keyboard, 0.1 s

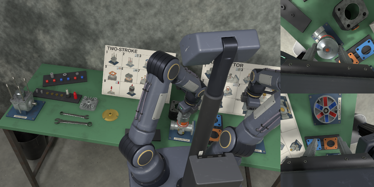R 530 936 886, 0 100 0, -16 0 -99, 56. L 242 990 909, -10 98 14, 82 0 57, 58. Base. Camera 1137, 1 68 73, 100 -2 0

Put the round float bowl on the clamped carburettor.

L> f7 x4
